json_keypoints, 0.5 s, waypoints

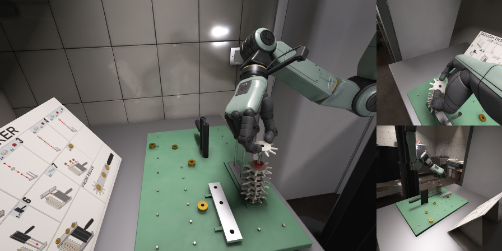R 470 150 186, -28 32 -91, 75 66 0, 17, tips 22 31 129, 23 80 131, 8 54 75, -14 51 67. Base. Camera 631 481 422, 2 -89 -46, -100 0 -4
{"arm": {"points": [503.4, 111.6, 295.0, 456.3, 137.6, 186.1, 484.3, 162.2, 186.2], "thumb": [22.4, 30.8, 129.2], "index": [22.9, 80.1, 131.2], "middle": [8.2, 54.2, 75.5], "ring": [-14.3, 51.4, 67.3]}, "base": [0.0, 0.0, 0.000]}

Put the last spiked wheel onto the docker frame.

{"arm": {"points": [503.4, 110.7, 290.4, 462.0, 141.8, 181.5, 478.7, 156.4, 181.6], "thumb": [21.9, 36.4, 126.4], "index": [24.9, 72.0, 127.2], "middle": [8.2, 53.4, 76.1], "ring": [-14.3, 51.5, 67.2]}, "base": [0.1, 0.0, 0.000]}
